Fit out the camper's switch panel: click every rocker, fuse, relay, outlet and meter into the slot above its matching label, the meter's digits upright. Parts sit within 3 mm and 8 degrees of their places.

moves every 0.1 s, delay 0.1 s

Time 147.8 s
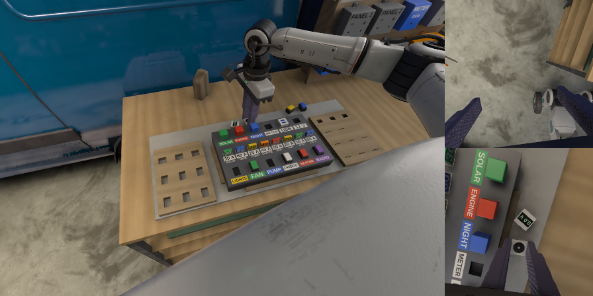C553 R520620366500600500462500592025e584548326 L378559246500600500577500564128e374523178 E472553

hold
R501487500500499500500
R503474500500497500500
R508471499500491500500e508485499
R513475498500485500500
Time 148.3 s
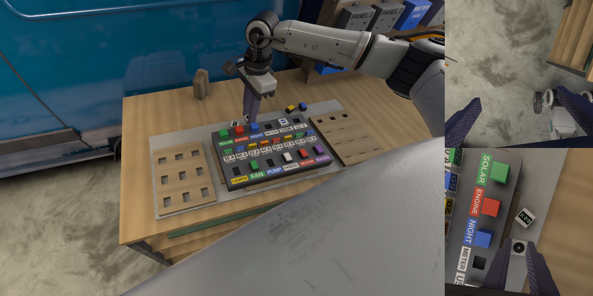C553 R521612366500600500458500591024e586544325 L378559246500600500577500564128e374523178 E472553

R516483498500483500500
R516492499500482500500
R516497499500482500500
R516499498500482499500
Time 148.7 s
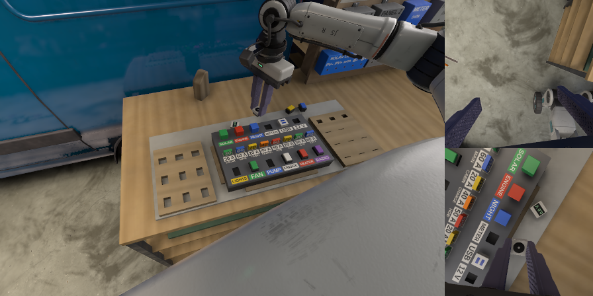C553 R528606365500600500435499576024e592542323 L378559246500600500577500564128e374523178 E472553

R516500498500482499500
R516500499499483500500
R516500499499483500500
R516500498500482500500
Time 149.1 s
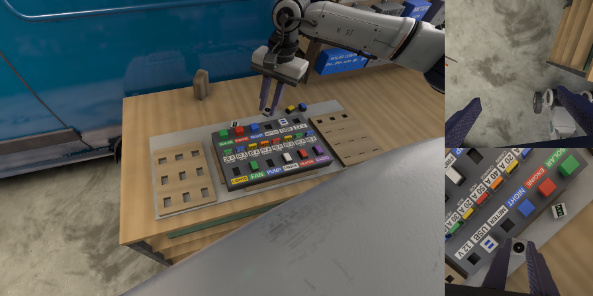C553 R535606364500600500417500556024e597541320 L378559246500600500577500564128e374523178 E472553

R516500498500482500500
R516500498500482500500
R516501498500482500500
R516500498500482500500
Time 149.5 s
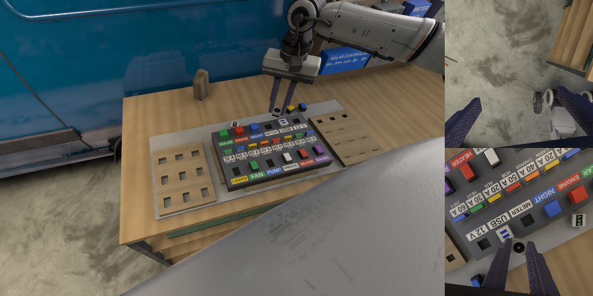C553 R542606363500600500405500530024e602540316 L378559246500600500577500564128e374523178 E472553

R516500499500482500500
R516500499500483500500
R516500498500483500500
R516500498500482500500
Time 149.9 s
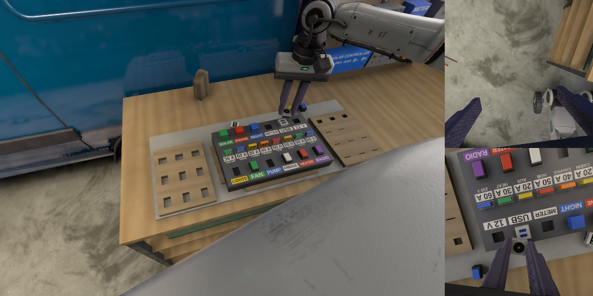C553 R550606363500600500400500503024e607539313 L378559246500600500577500564128e374523178 E472553

R516501499500482500500
R514502499500484500500
R511504499500488500500
R507506499500492500500
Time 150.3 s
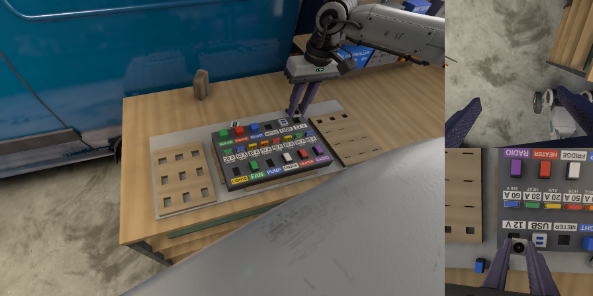C553 R556607362500600500403500478024e610538309 L378559246500600500577500564128e374523178 E472553

R503505499
R501502500
hold
hold
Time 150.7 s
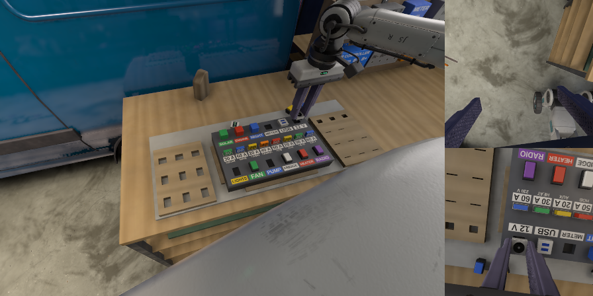C553 R558608362500600500404500473024e611538309 L378559246500600500577500564128e374523178 E472553

R500503500
R500506500
R500509500
R500509500
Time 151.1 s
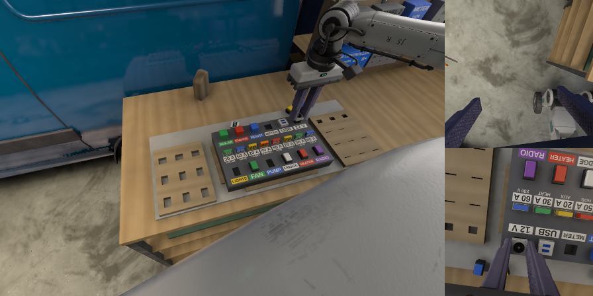C553 R558611362500600500404500473024e611539309 L378559246500600500577500564128e374523178 E472553

R500505500
hold
hold
R500507500
R500511500
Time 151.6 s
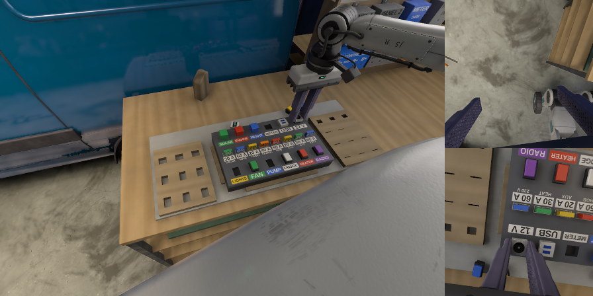C553 R558612362500600501404500473024e611539309 L378559246500600500577500564128e374523178 E472554

R500517500
R500521500
R500521500499499500500
hold
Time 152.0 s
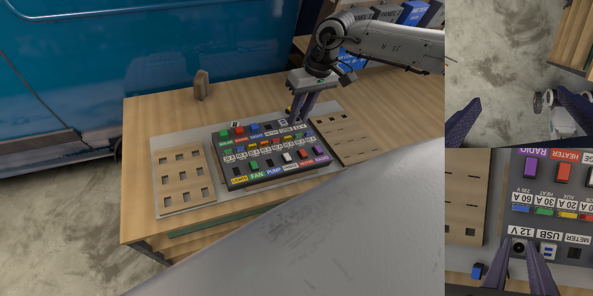C553 R558614363500600500404500473025e610540310 L378560246500600500577500564128e374524178 E472553

R500517500
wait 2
R500508500
R500500500
R500498500
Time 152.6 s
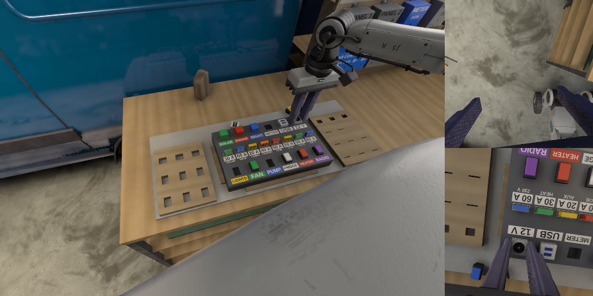C553 R558613362500600500404500473024e611539309 L378559246500600500577500564128e374523178 E472553

hold
hold
hold
R500498500500500500513
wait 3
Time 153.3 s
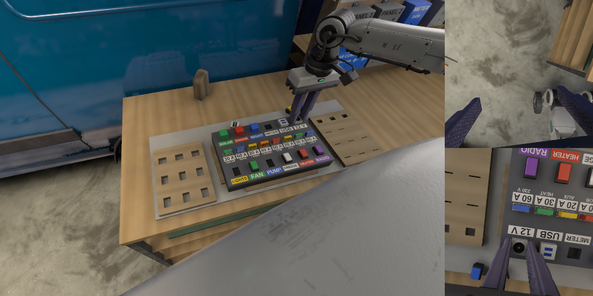C553 R558613362500600500404500473024e610539309 L378559246500600500577500564128e374523177 E472553

hold
hold
R500499500500500500494
R502487503
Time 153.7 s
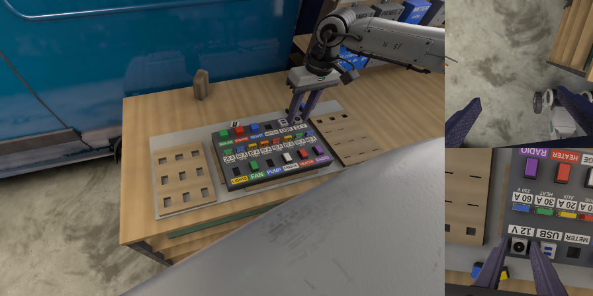C553 R558613362500600500404500473037e611539309 L378559246500600500577500564128e374523178 E472553

R505476509500502500500
R513481526500505500500
R521493541499506500500
R524503546500507500500e482501517
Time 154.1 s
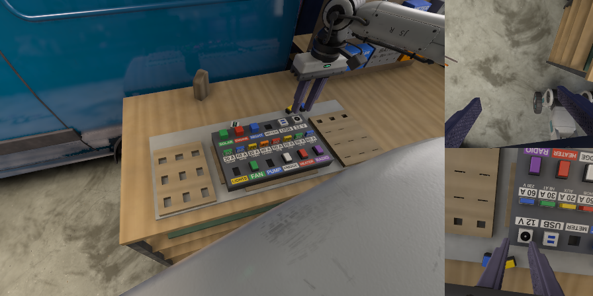C553 R562605370500600500403500477031e607539312 L378559246500600500577500564128e374523178 E472553

R522510542501507499500e481501516
R515516527501505499500
R506522511
R502515503
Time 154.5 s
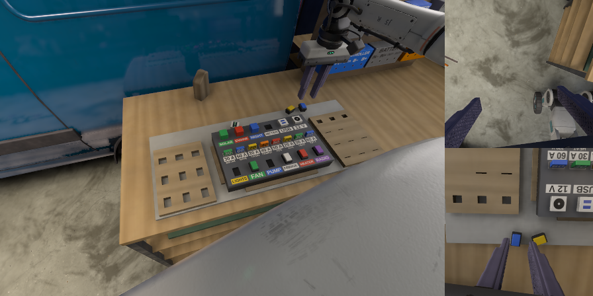C553 R570610385500600499401500486031e601541317 L378559246500600500577500564128e374523177 E472553

R500505501
R500500500
hold
R500502500
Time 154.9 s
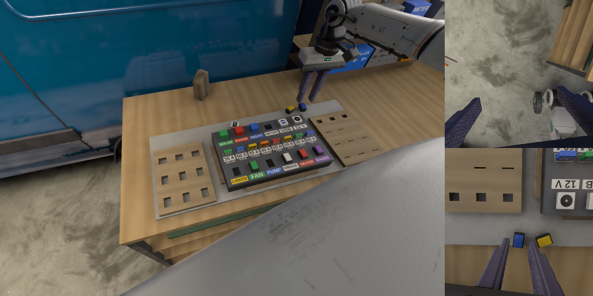C553 R570613385500600500401500486031e601541317 L378560246500600500577500564128e374523178 E472553

R500510499500499500500
R500518498
R501517499
R500511500
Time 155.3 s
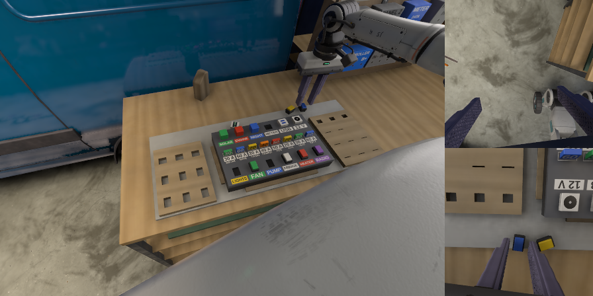C553 R570618385500600500401500485031e601543317 L378559246500600500577500564128e374523177 E472553

R500506500
hold
hold
R500499500500500500468
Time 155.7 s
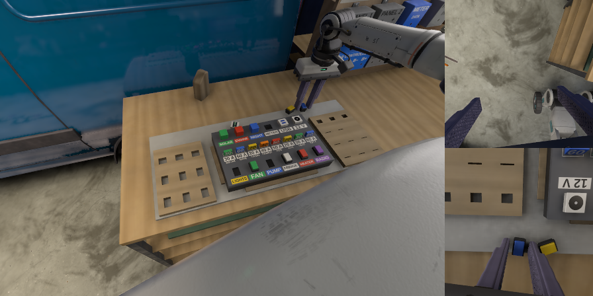C553 R570620385500600500401500485031e601543317 L378559246500600500577500564128e374523178 E472553

hold
R500500500
hold
hold
hold
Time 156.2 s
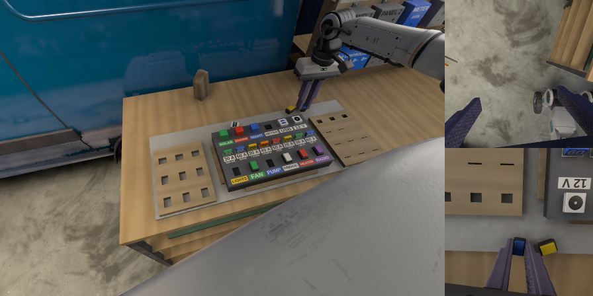C553 R570620385500600500401500485019e601543317 L378560246500600500577500564128e374523178 E472553

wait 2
R499487498
R496473493
R488468481500499500500
R480471469500498500500
